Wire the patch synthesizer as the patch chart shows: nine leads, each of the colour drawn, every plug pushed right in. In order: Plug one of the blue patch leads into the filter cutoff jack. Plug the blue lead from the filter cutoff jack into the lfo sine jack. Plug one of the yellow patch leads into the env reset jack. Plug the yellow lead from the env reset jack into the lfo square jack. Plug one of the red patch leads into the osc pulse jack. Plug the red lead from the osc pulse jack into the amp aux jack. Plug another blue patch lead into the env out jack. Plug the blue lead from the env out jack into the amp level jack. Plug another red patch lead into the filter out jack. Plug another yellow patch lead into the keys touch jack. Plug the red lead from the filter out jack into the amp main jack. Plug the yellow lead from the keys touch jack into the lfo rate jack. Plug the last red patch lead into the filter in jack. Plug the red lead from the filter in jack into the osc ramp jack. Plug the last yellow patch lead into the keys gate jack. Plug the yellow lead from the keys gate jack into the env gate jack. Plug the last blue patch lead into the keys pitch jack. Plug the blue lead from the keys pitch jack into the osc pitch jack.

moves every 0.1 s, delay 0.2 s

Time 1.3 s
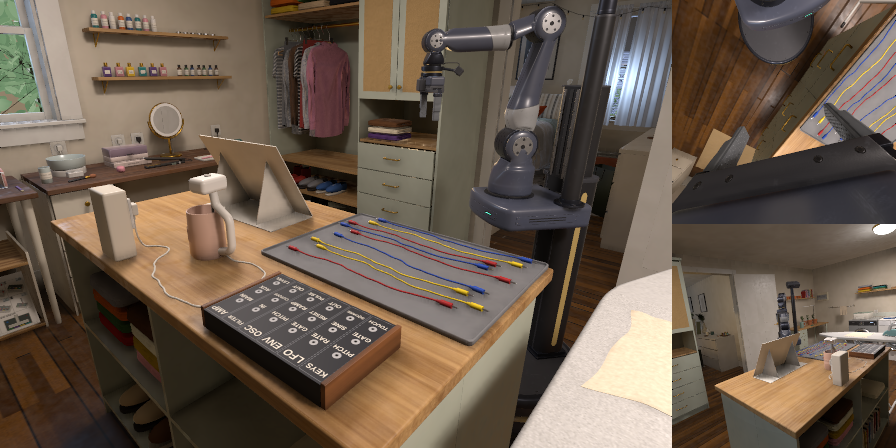C520 R579536602500600501515501401110e663465601

hold
R500503500
R500509500e500509500
R500517501e500518500
R500523501e500522500
R500525501e500521500
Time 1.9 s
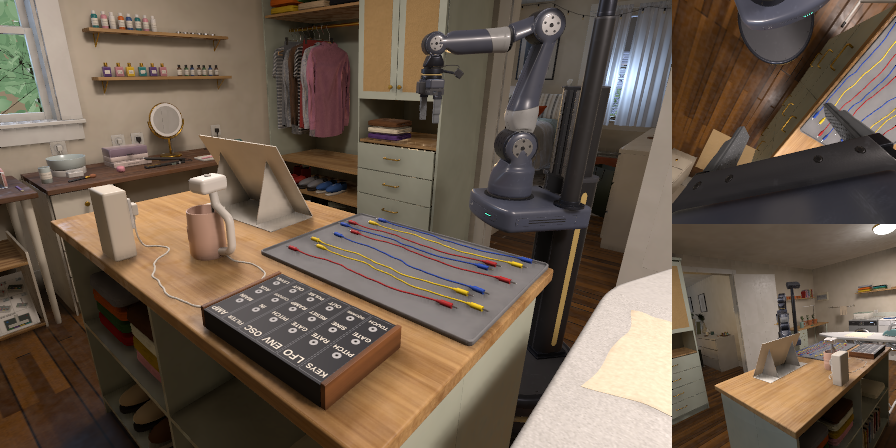C520 R579540602500600501515501401110e663469601

R500523500e500521500
R500521500e500521500
R500517500e501521500
R500510501e501517500
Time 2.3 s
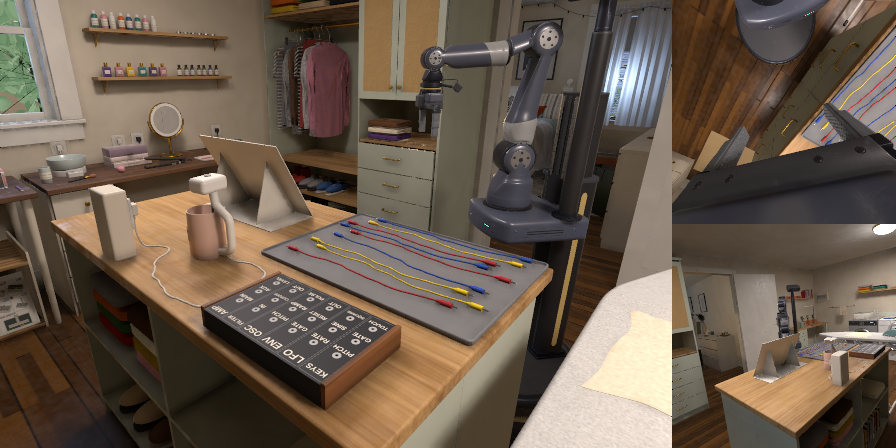C520 R579550602500600501515501401110e663478601

hold
hold
hold
hold
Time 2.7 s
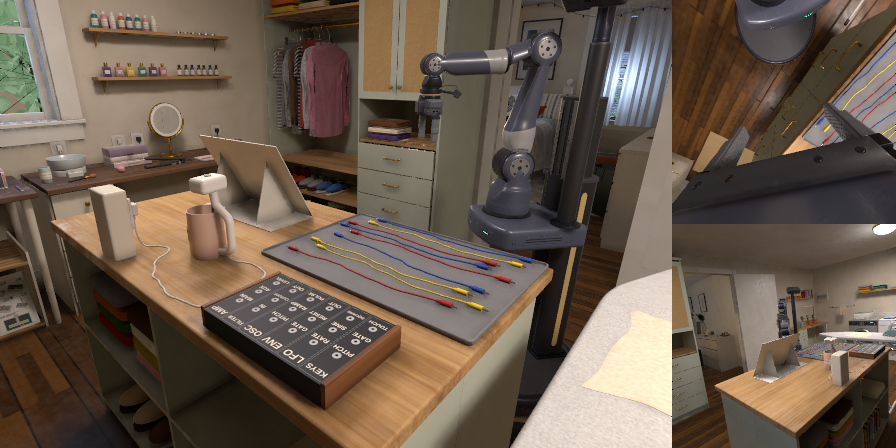C520 R579552602500600501515501401110e663482601

hold
B502498503
B506494512
B512488525
B519482537
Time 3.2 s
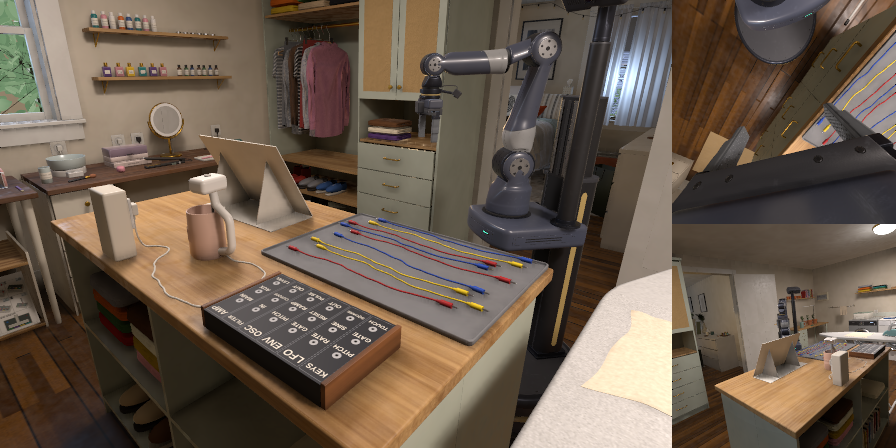C520 R578553602500600501515501401110e662482602

B524478548
B530474558
B534470565
B536467571
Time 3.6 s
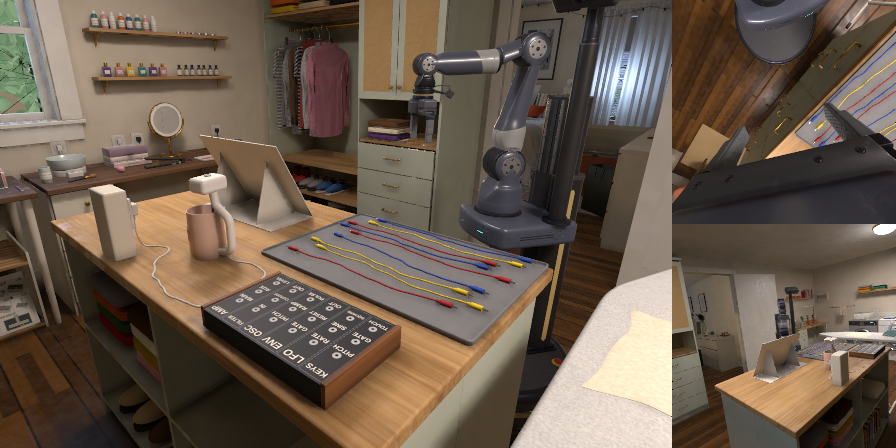C520 R569553597500600501527501404110e651482608

B539466576
B540466577
B540466576
B538466574
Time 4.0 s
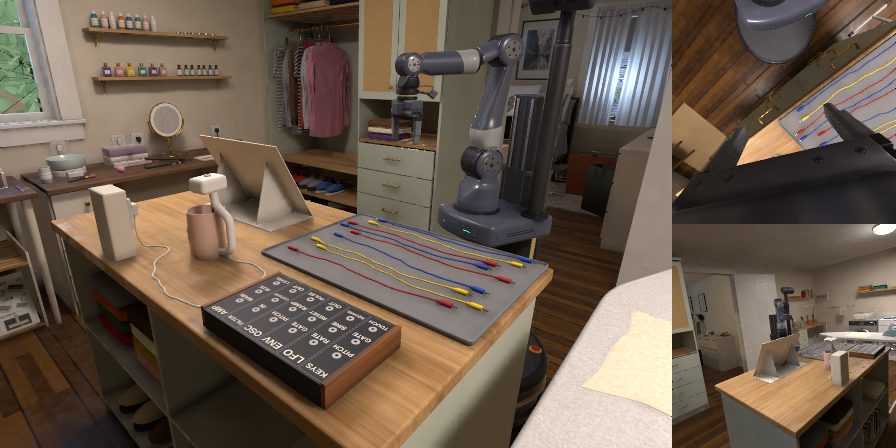C520 R554553587500600501548501412110e631482615

B535468569
B532471562
B528475555
B522480544
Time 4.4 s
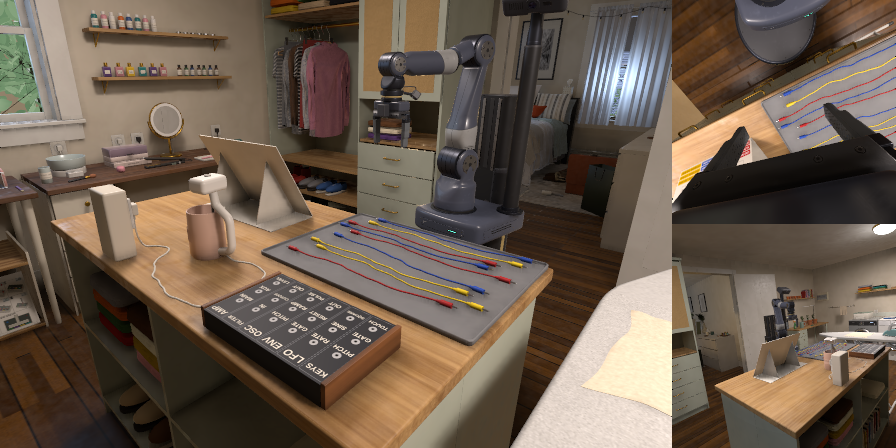C520 R542553574500600501566501424110e611482618

B516485533
B510490521
hold
hold
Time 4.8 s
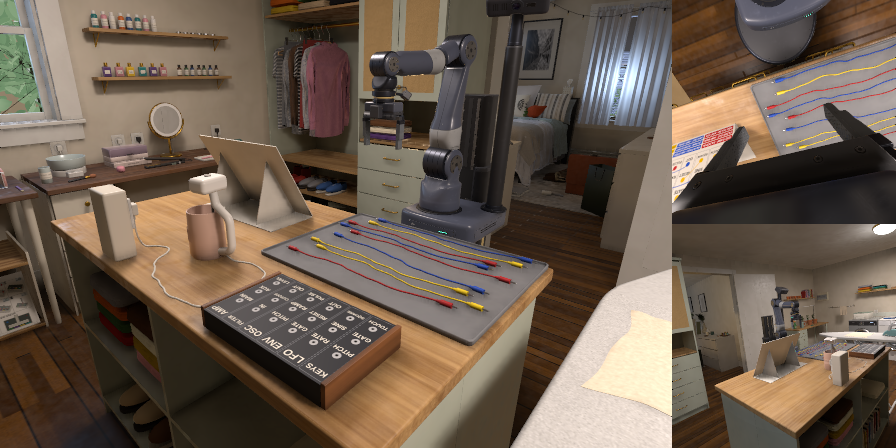C520 R536553565500600501574501433110e602482617

hold
hold
hold
R493509496504492500460
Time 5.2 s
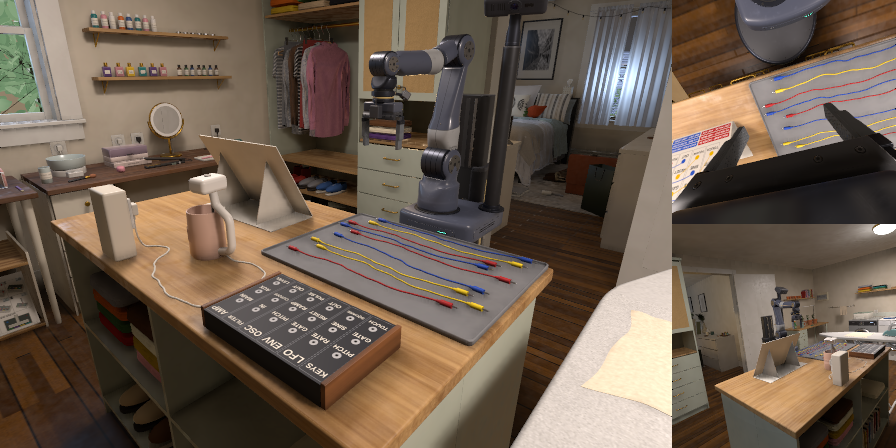C520 R536553564500600501575501434110e601482617

R486520491508483500460
R479530486512475500460
R475536484515470500460
R472541482517466500460
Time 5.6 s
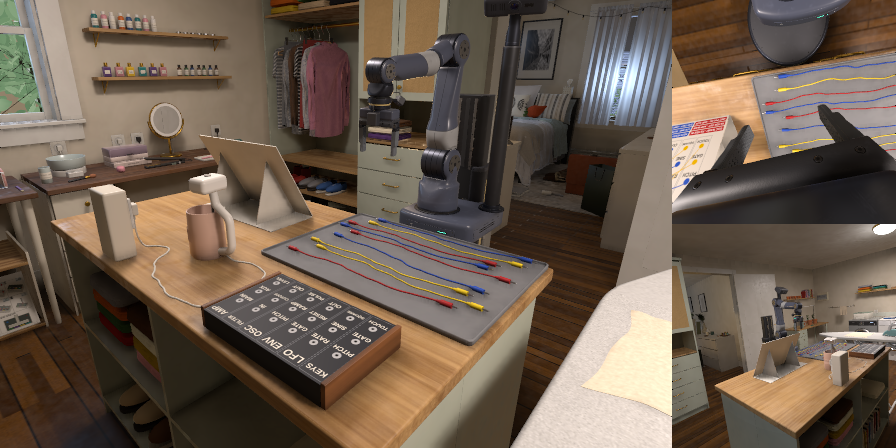C520 R531560561498599511588507452086e593482610

R471541481517465500460
R472541480517465500460
R472541480516465501464
R472542480516464501500
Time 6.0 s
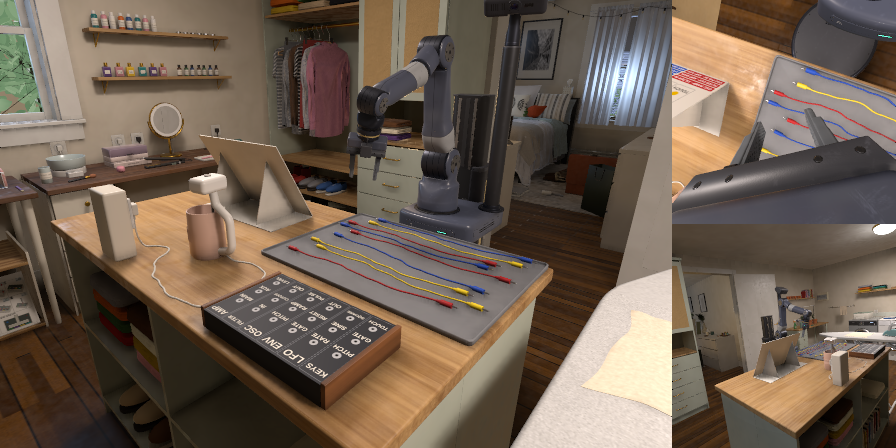C520 R519578553488594533599511505050e576486591

R473541480516465501500
R477542482515469501500
R482541486512474500500
R488534491507484500500
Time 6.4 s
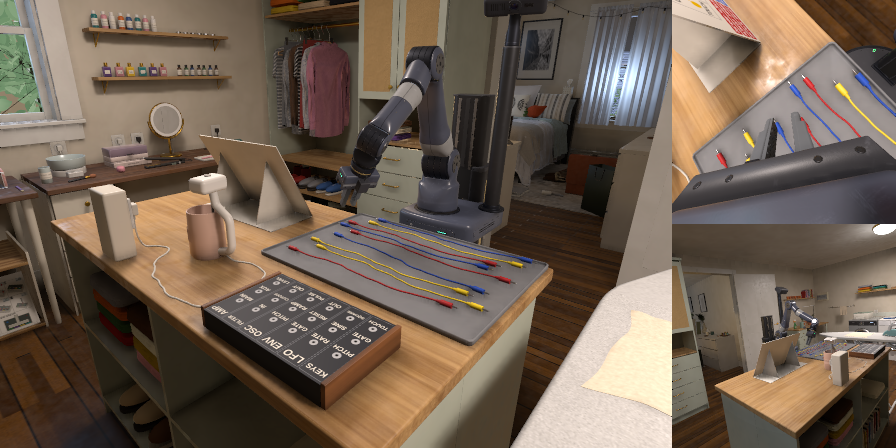C520 R508597544468584544584504555023e567495573

R493525495502494501500
R497513498
R500504500
hold
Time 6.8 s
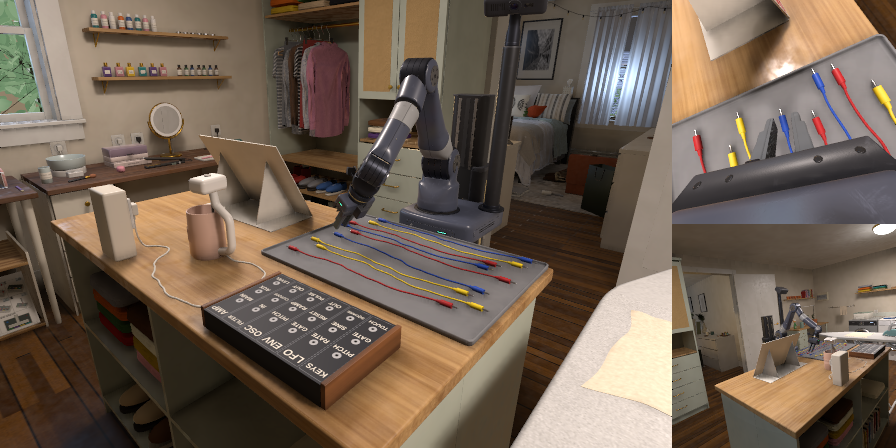C520 R504608541461581544575500566023e562501565

hold
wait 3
R500499502
hold
hold
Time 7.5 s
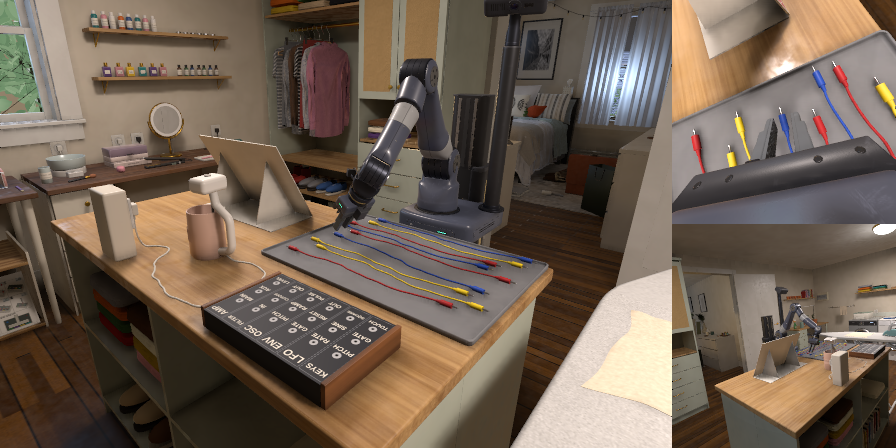C520 R505608541461581544575500566023e562501565

hold
R500500501500499500500
R499502500
R499504499500498500500
R498505499500498500500
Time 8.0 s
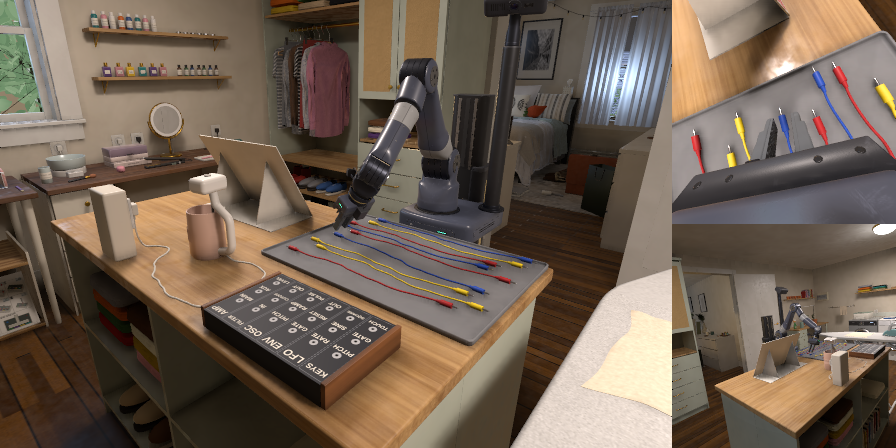C520 R504609541461581544575500567023e562501565

R499505500500498500500
R499505501
R500505501
R500505501
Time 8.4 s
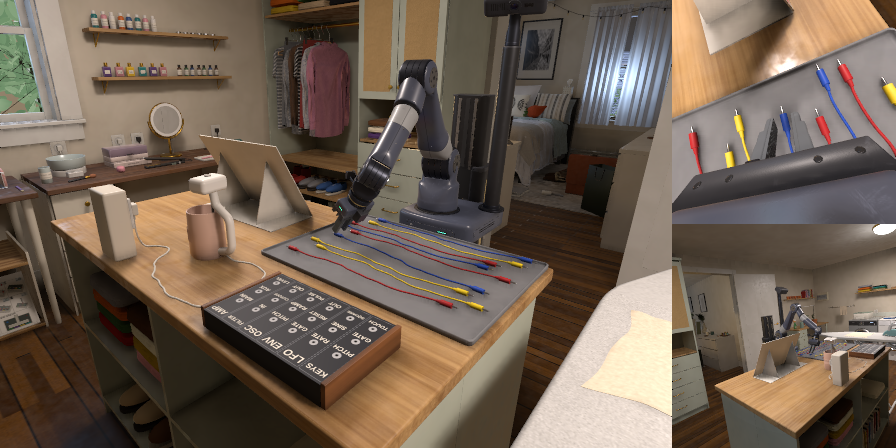C520 R504611541460581543573500569023e562502564

R500505501
R500504501
R500504501
R500504501
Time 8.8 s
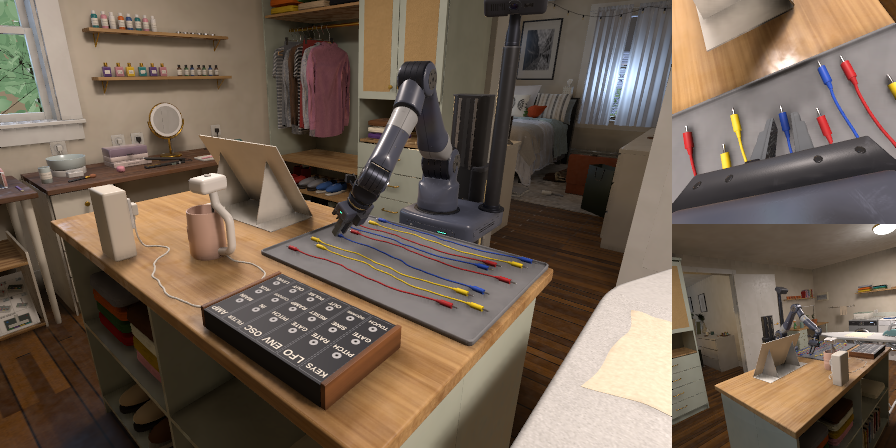C520 R504613541460581543573500569023e561503563

R500505501
R501505501
R500499501
hold
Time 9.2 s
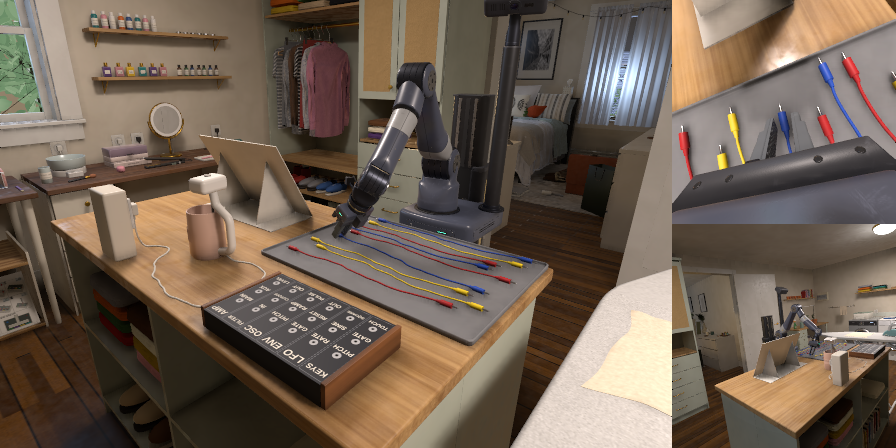C520 R504614541460581543573500569023e560504562

R500500501
hold
hold
hold
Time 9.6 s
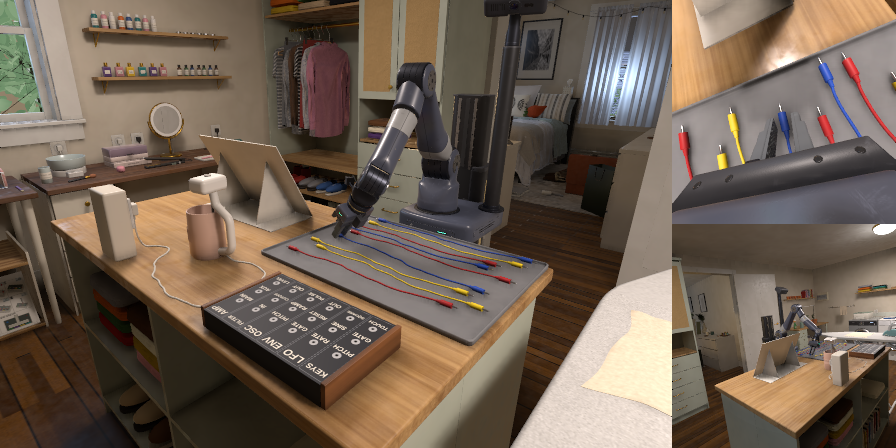C520 R504614541460581543573500569023e560504563

hold
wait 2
R501499500500500500477
hold
hold
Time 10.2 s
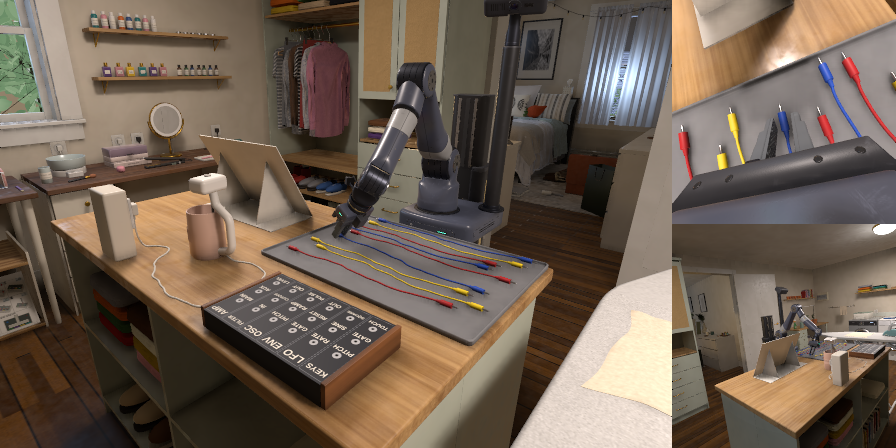C520 R504614541460581543573500569023e560504562

hold
R500500501
hold
R499492500499500500500
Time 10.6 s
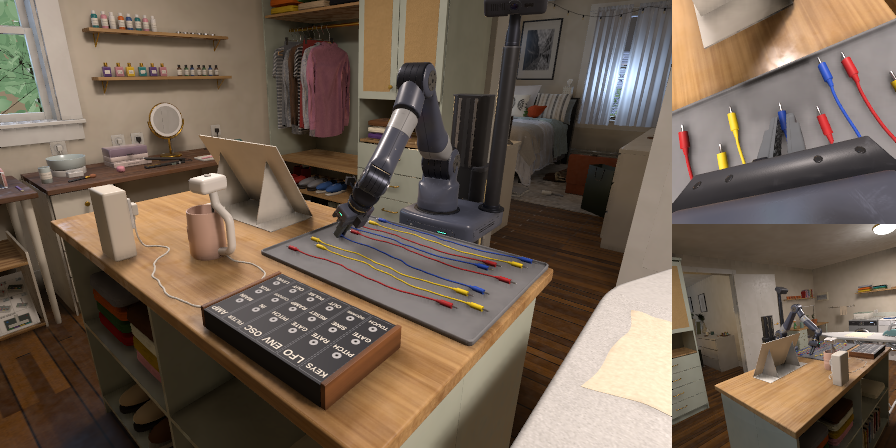C520 R504614540460581543573500569010e561504562

R498478497498501500500
R492463499493505500500
R483454506486510500500
R472455517481513500500
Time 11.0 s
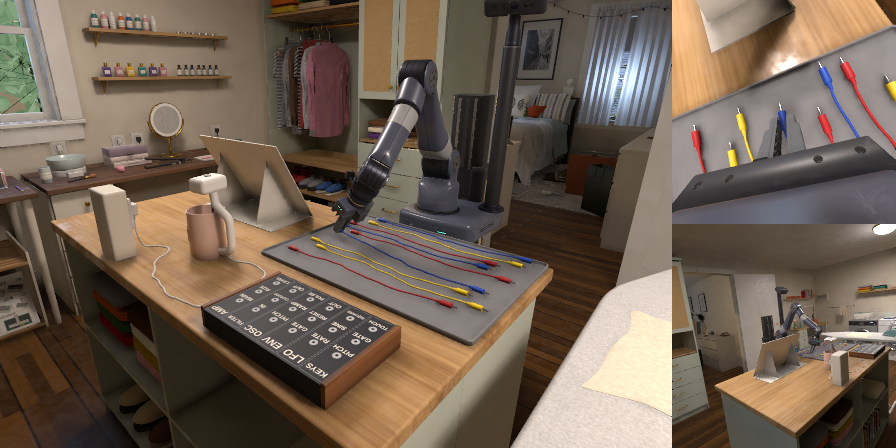C520 R502606539461583540575503566010e562500567

R463465526480513500500
R456472527478514500500
R453477520476516500500
R462483497475517500500
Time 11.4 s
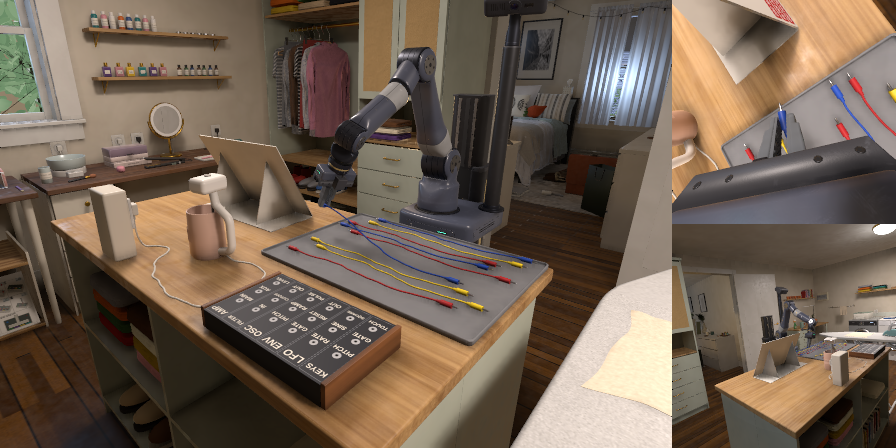C520 R487590548468592521586520546010e562492584

R478492464475517500500
R491500440477516500500
R498504432479514500500
R501505431479513500500
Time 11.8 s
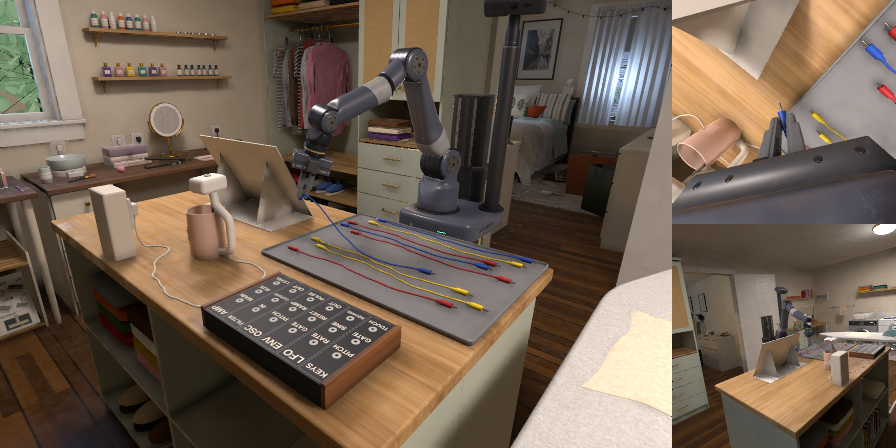C520 R476586536470595494594531513010e557495584

R502505430479513500500
R502505431479513500500
R502504432479513500500
R502504432480513500500
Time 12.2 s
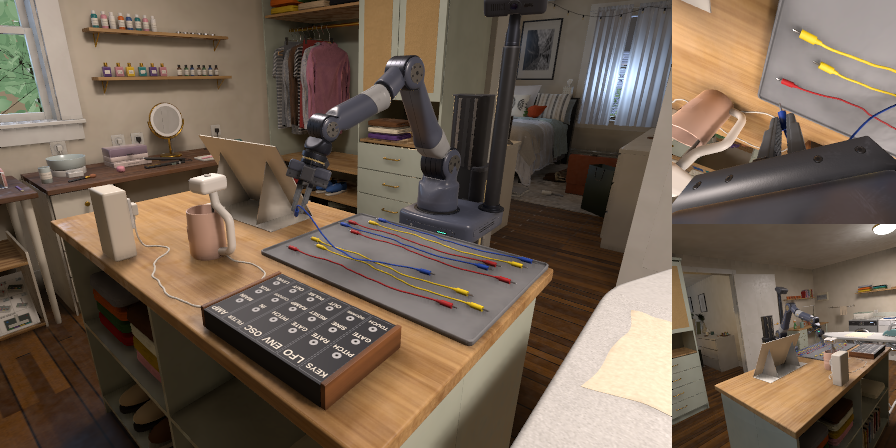C520 R475588506467590472594530484010e553500574

R502504432480513500500
R502505431480514500500
R502504433480513501500
R502505434480513501500
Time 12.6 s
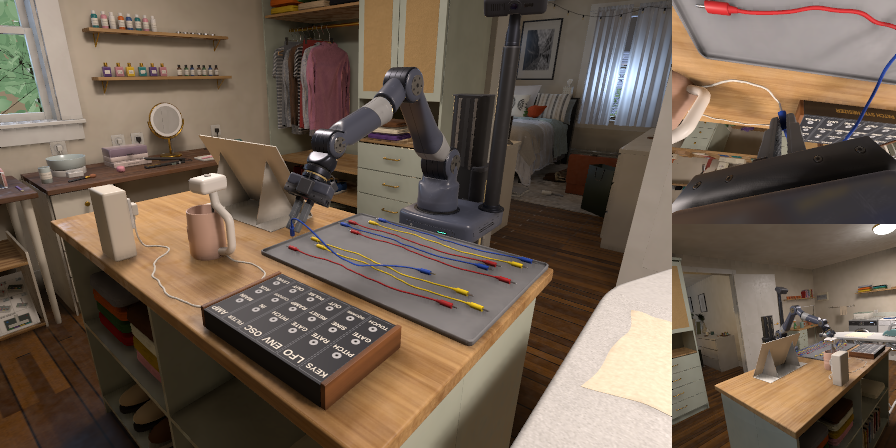C520 R475590477459579455588521457010e551510562

R500507433480513500500
R498508436482512500500
R496507440484510501500
R496506450489506501500
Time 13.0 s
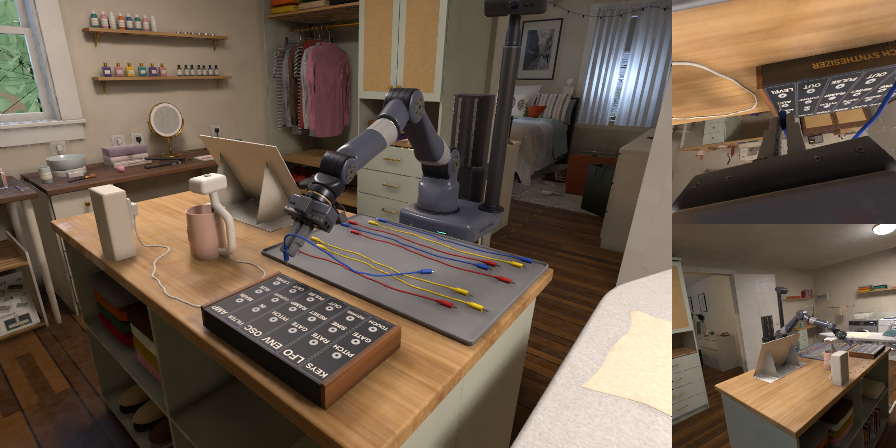C520 R475593448449565444578506437010e550526547

R497506463495503501500
R499504478
R501501492499500500500
R501499499
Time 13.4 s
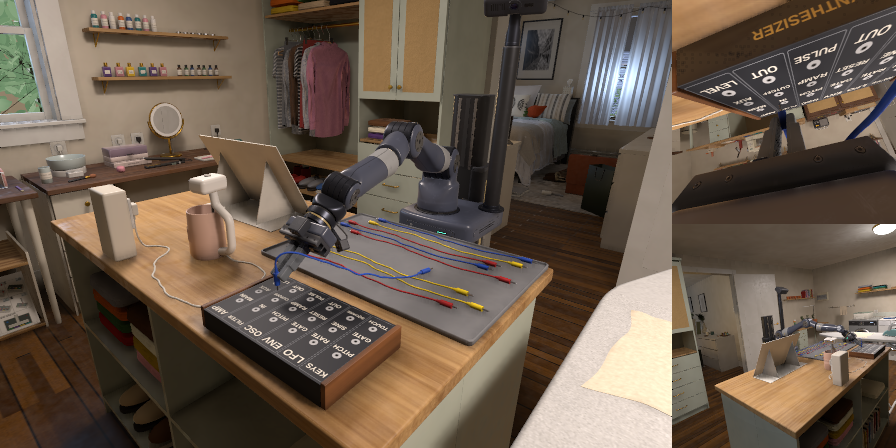C520 R473596431445559441574501432010e549545537

hold
hold
hold
hold
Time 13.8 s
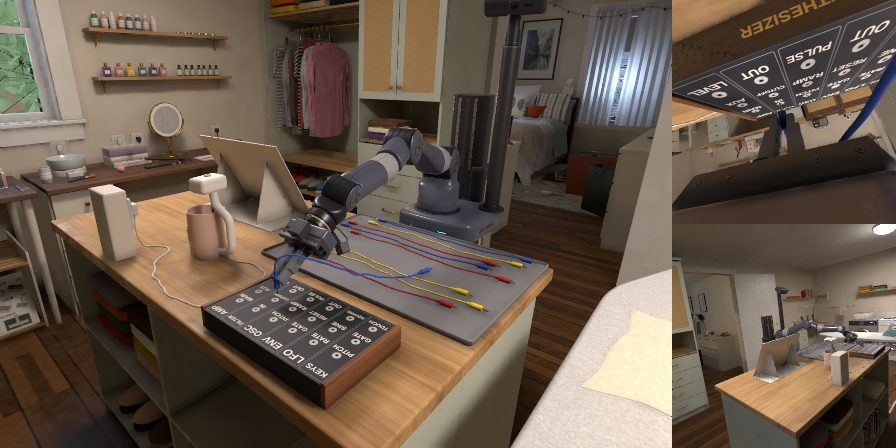C520 R473596431445559440574500432010e549546537

hold
hold
hold
hold
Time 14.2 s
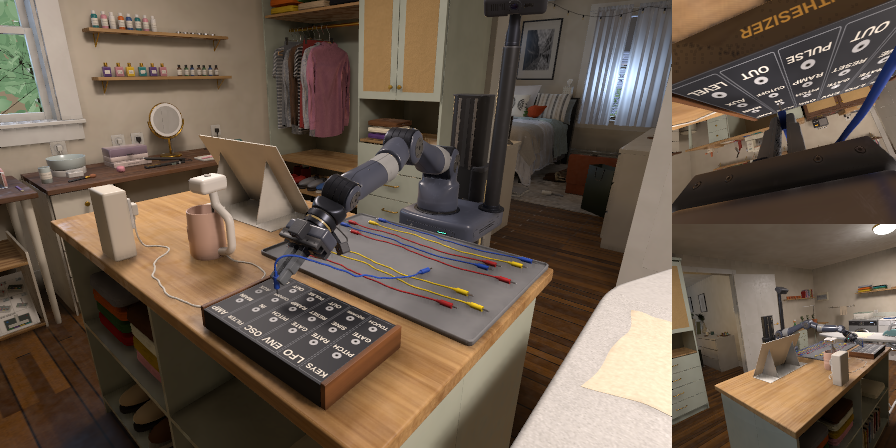C520 R473596431445559440574500432010e549546537

hold
hold
hold
hold
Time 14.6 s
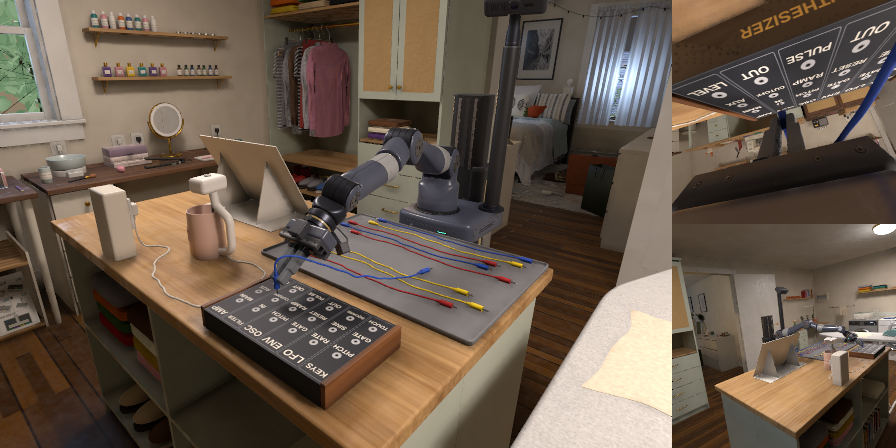C520 R473596431445559440574500432010e549546537

hold
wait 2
R499500502
R498502502
R498504502
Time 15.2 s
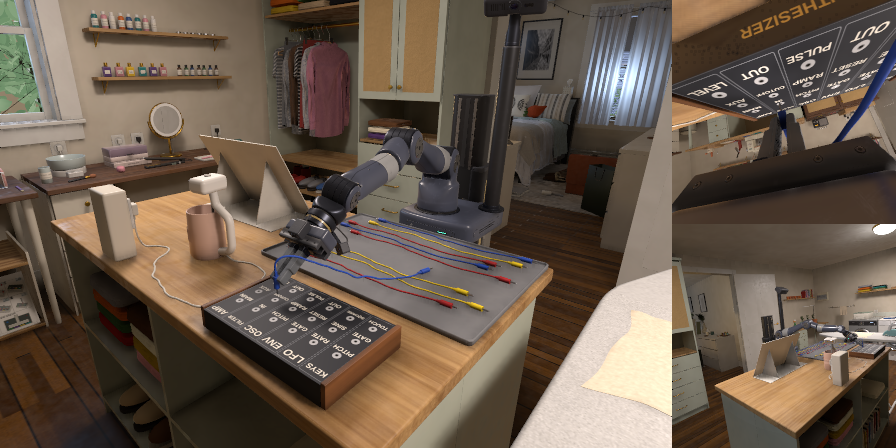C520 R473596431445559440574500432010e549546537

R498504502499500501500
R497504503
R498504503
R499504502
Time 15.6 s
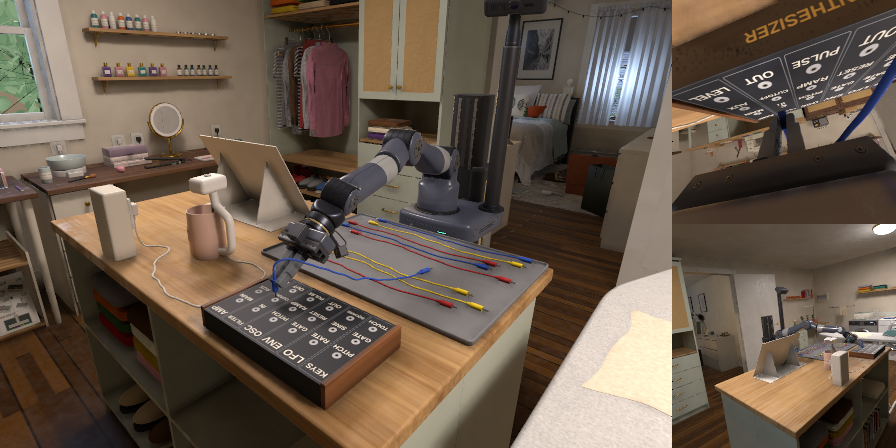C520 R472598431445558440574500432010e549547537

R500504501
R500504501
R500504501
R500506501501500500500
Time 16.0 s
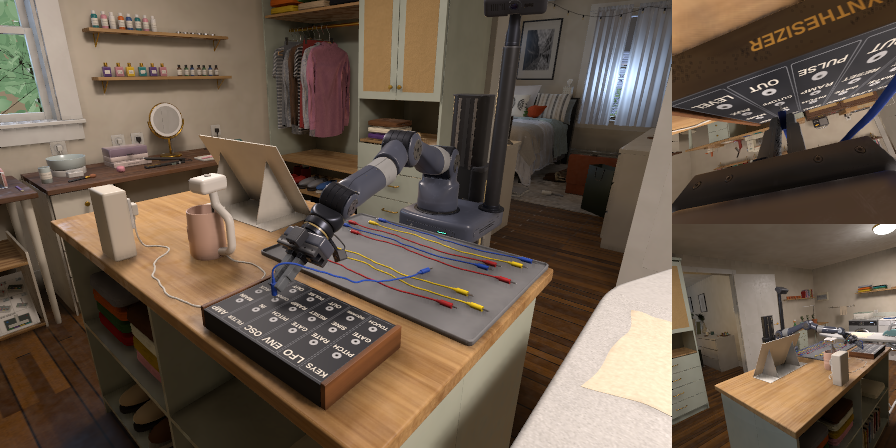C520 R472600431445558440574500432010e548548537

R500508502
R500509502
R501508503501500499500
R501510503502500498500
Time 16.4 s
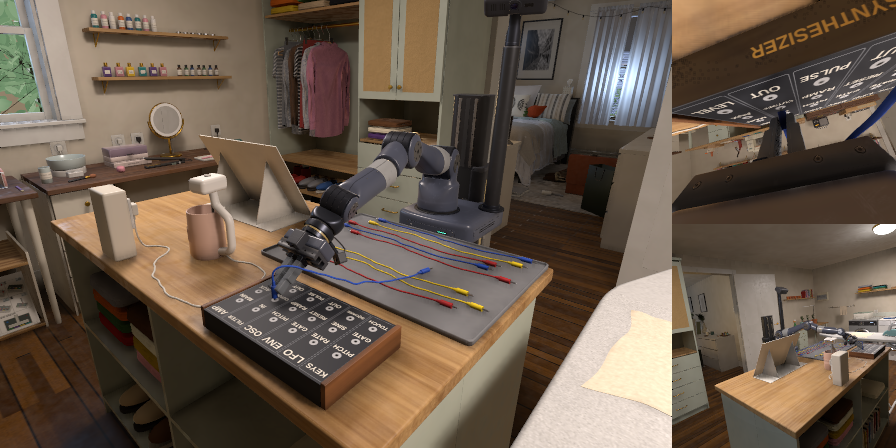C520 R472602431445557440574500433010e548549537

R501513503
R501514503
R501515503503500498500
hold
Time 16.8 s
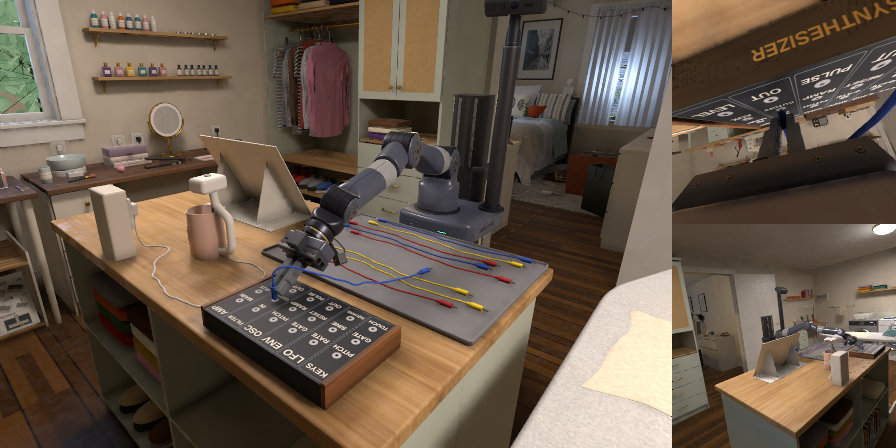C520 R472603431445557440574500433010e548549537

hold
R501509503502500499500
R500508502
R500506502
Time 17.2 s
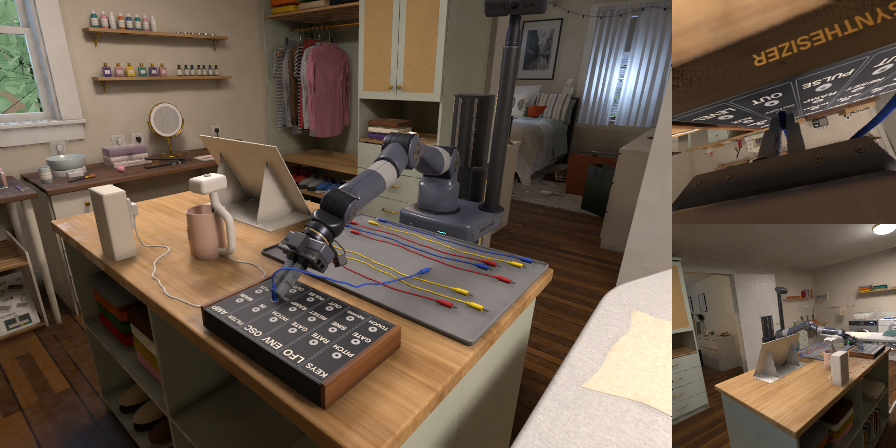C520 R472603431445557439574500433010e548549537

R500504502501500499500
R500503502
R500501501
hold
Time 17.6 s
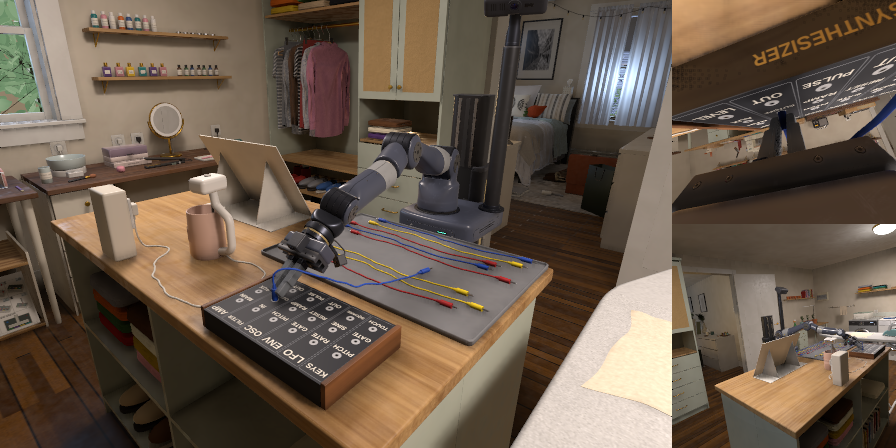C520 R472603431445558440574501433010e548549537

hold
hold
R500499501500500500500
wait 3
R500499501500500500513
hold
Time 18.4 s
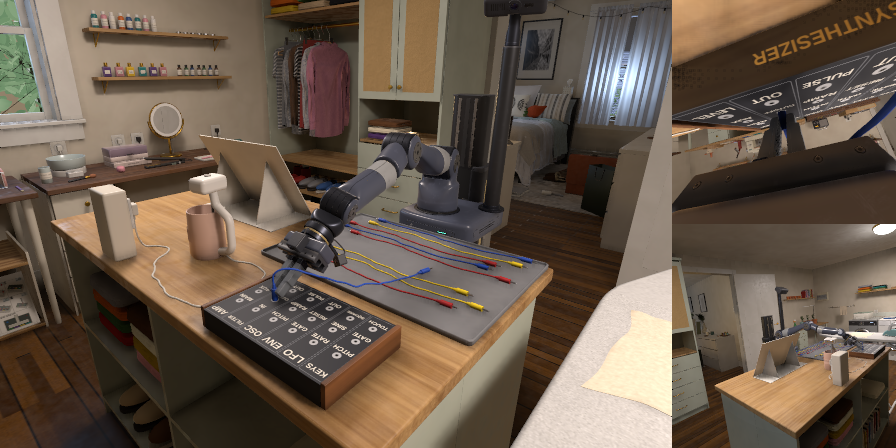C520 R472603431445558440574501433010e548549537

R500500502
hold
hold
R506493507
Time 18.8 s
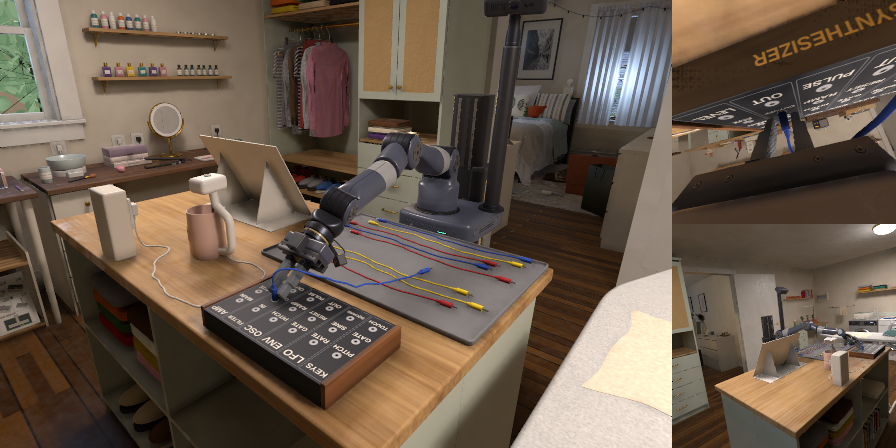C520 R472603432445558440574501433023e548549537

R514484516
R522478528503501496500
R527480538509502490500
R539487539514502484500
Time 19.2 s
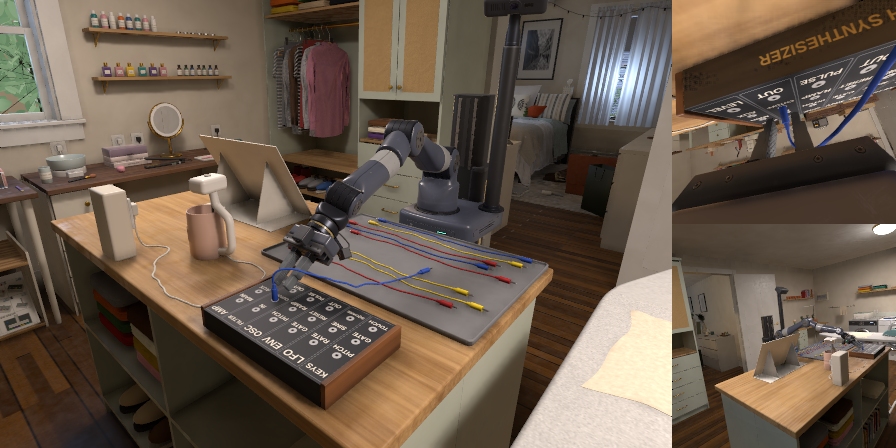C520 R477598438446560441574500432023e551535541

R553496534517503480500
R562502530519504479500
R563503530519504478500
R564503530519504477500
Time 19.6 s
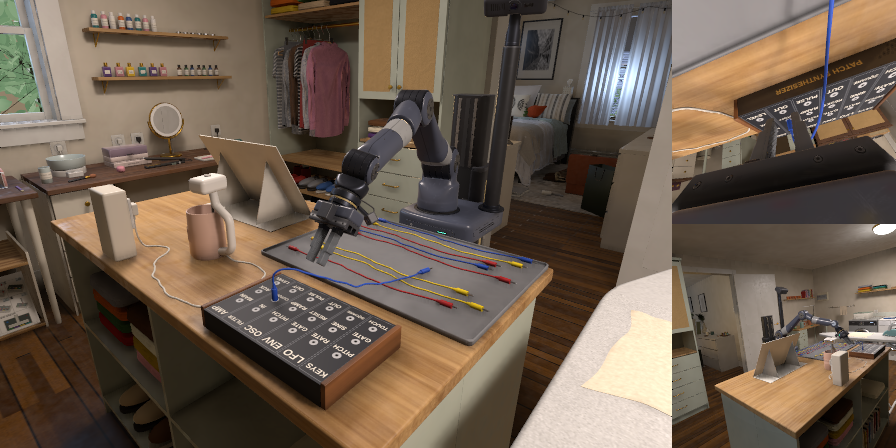C520 R497595453462584460570498429023e559520547

R563503530520504477500
R564502529520503477500
R564502529520503477500
R562503529520504477500
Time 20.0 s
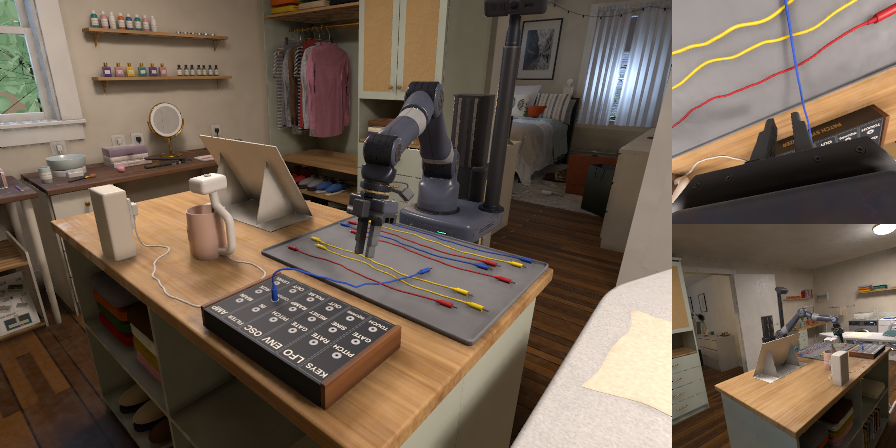C520 R524597465491599488564496424023e565516547

R561504529519504478500
R553512525518503479500
R541523519516503481500
R525528512511502487500
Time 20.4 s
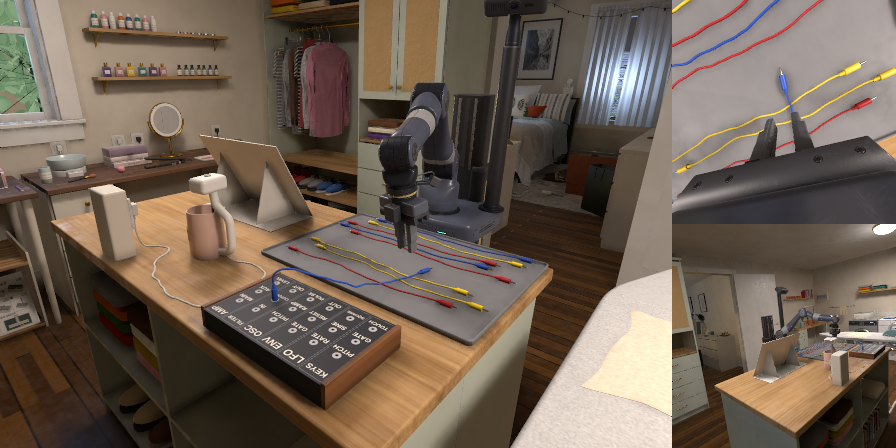C520 R549600477522597514559499419023e567518544

R514525508
R506515504501500498500
R502506502
hold
